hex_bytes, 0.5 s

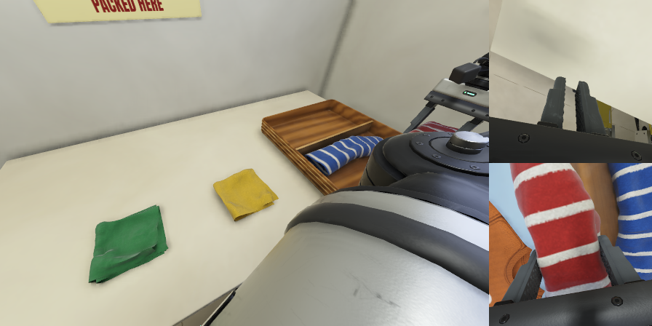R 446 245 325, -22 97 -11, -44 0 90, 61. L -427 269 -84, 0 100 -1, 75 0 66, 14. Base. Head -43 46. Camera 401, 0 72 70, 100 0 0

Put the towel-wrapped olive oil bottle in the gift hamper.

7AB81B95D80080080084E800800800800800800E08800800800800800
